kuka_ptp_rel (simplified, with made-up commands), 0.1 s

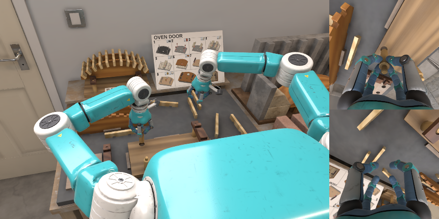R joints 99 39 -84 83 90 -78 -14, 561 -106 959, 25 -1 -97, 20 98 4, 37, tips 0 -25 123, 25 0 123, 0 25 123, -25 0 123. L joints 73 49 -59 107 -95 98 -35, 443 177 908, 1 1 -100, -26 -97 -1, 15, tips 0 15 122, 14 0 122, 0 -14 122, -14 0 122. Torso joints 391. Base. Camera -180 244 1551, 74 -19 -64, -23 -97 3

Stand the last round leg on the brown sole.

R: PTP_REL {A1 -0.41, A2 -0.43, A3 -0.10, A4 -1.61, A5 0.26, A6 0.34, A7 -5.64}
R: GRIP(37.0)
L: GRIP(0.0)
